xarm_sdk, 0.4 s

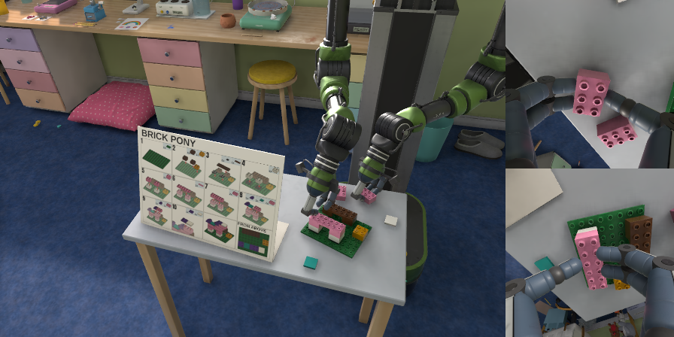R 519 -176 81, 0 0 -100, -90 44 0, 17, tips 0 -17 129, 12 15 130, -12 19 130. L 354 -53 8, 0 0 -100, 84 -54 0, 27, tips 0 22 129, 12 -21 129, -12 -23 130. Base. Camera 1244 -96 848, -72 -26 -65, -30 95 -5
right.set_servo_cartesian([519.0, -176.1, 81.0, -179.8, 0.1, -116.3])
right.set_gripper_position(117)
right.move_thumb(0.0, -17.0, 129.0)
right.move_index(11.5, 15.5, 130.2)
right.move_middle(-11.5, 19.5, 130.1)
left.set_servo_cartesian([354.3, -53.4, 8.1, -179.8, 0.0, 57.1])
left.set_gripper_position(183)
left.move_thumb(0.0, 22.4, 128.8)
left.move_index(11.5, -20.9, 129.4)
left.move_middle(-11.5, -22.9, 130.0)
base.move(0.0, 0.0, 0.0)

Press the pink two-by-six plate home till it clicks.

right.set_servo_cartesian([489.6, -259.1, 97.5, -180.0, 0.3, -138.5])
right.set_gripper_position(288)
right.move_thumb(0.0, -30.5, 129.8)
right.move_index(11.5, 28.7, 130.6)
right.move_middle(-11.5, 29.8, 131.1)
left.set_servo_cartesian([408.9, -76.5, 49.0, -179.7, 0.1, 62.4])
left.set_gripper_position(82)
left.move_thumb(0.0, 17.2, 126.7)
left.move_index(11.5, -16.3, 127.4)
left.move_middle(-11.5, -18.6, 128.7)
base.move(0.1, 0.0, 0.0)
